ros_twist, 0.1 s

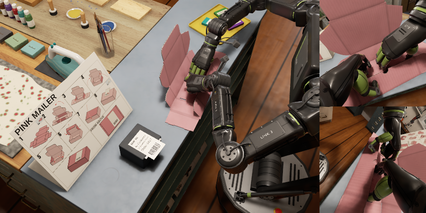R 444 -86 880, 6 -8 -100, 27 96 -6, 80, tips 15 -1 125, 21 95 125, 4 94 125, -12 95 122, -28 96 107. L 446 8 893, -7 -37 -92, -99 17 1, 28, tips 16 -18 106, 16 -77 108, 6 -44 74, -10 -40 66, -22 -39 60. Base. Camera 341 941 1955, 18 -59 -79, -96 -28 -1

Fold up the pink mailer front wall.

right_twist: {linear: {x: 0.000, y: 0.000, z: 0.000}, angular: {x: 0.00, y: 0.00, z: 0.00}}
right_gripper: {position: 0.079}
right_thumb: {thumb_x: 0.000, thumb_y: 0.000, thumb_z: 0.000}
right_index: {index_x: 0.000, index_y: 0.000, index_z: 0.000}
right_middle: {middle_x: 0.000, middle_y: 0.000, middle_z: 0.000}
right_ring: {ring_x: 0.000, ring_y: 0.000, ring_z: 0.000}
right_little: {little_x: 0.000, little_y: 0.000, little_z: 0.000}
left_twist: {linear: {x: 0.000, y: 0.000, z: 0.000}, angular: {x: 0.00, y: 0.00, z: 0.00}}
left_gripper: {position: 0.026}
left_thumb: {thumb_x: 0.000, thumb_y: 0.000, thumb_z: 0.000}
left_index: {index_x: 0.000, index_y: 0.000, index_z: 0.000}
left_middle: {middle_x: 0.000, middle_y: 0.000, middle_z: 0.000}
left_ring: {ring_x: 0.000, ring_y: 0.000, ring_z: 0.000}
left_little: {little_x: 0.000, little_y: 0.000, little_z: 0.000}
cmd_vel: {linear: {x: 0.000, y: 0.000}, angular: {z: 0.00}}
